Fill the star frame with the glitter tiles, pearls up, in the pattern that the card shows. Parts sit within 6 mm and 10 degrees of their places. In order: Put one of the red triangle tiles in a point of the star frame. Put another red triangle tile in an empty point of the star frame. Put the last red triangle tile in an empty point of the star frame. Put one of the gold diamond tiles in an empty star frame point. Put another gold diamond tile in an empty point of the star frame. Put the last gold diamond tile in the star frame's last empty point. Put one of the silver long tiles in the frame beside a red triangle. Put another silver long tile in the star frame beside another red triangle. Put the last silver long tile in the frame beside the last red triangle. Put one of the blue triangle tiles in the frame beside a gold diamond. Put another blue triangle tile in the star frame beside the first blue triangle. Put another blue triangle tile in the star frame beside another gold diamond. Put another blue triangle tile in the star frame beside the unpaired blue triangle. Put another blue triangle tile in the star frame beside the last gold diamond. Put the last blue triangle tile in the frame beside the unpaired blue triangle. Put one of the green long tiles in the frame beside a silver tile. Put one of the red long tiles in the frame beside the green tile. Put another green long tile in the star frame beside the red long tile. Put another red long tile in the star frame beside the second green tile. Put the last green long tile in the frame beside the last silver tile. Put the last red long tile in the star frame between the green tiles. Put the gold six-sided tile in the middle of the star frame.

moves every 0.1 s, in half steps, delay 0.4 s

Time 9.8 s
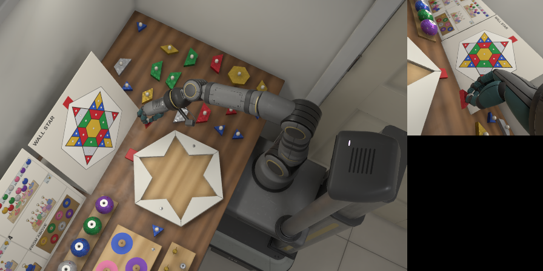C568 R491845390483599498402483487004t514531605i520547605m505548605e591774367

R499502478498494500500
hold
R500500500
hold
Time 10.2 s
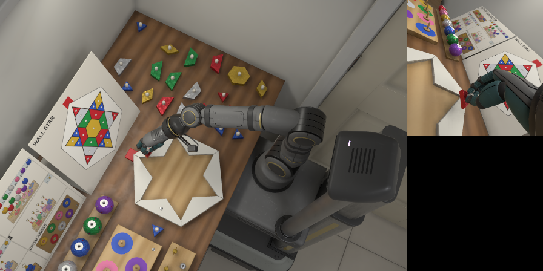C568 R492847368485599495405484474004t514531605i520547605m505548605e593774364

hold
hold
hold
R498500504
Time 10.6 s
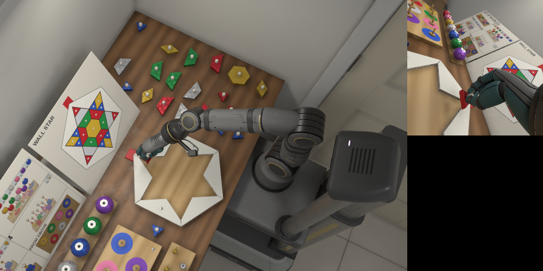C568 R492847364485599494406484471004t514531604i520547605m505548605e593774364

hold
hold
R500498502
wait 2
R496508501502492496500
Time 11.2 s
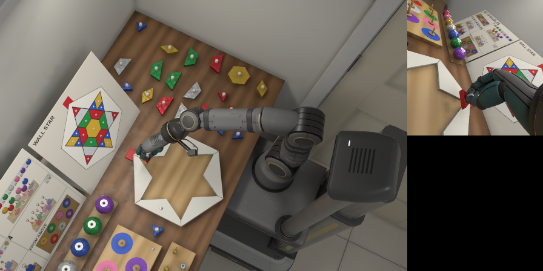C568 R492847365485599494406484471004t514531604i520547605m505548605e593774364

R494516501505486493500
R494524501505488493500
R498528502502494496500
R500526500
R500522500
R498518502
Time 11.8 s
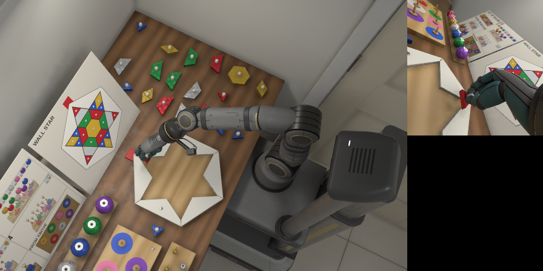C568 R491849365488599495407487466004t514531604i520547605m505548605e591774365

R498516502
R496512503
R493508505
hold
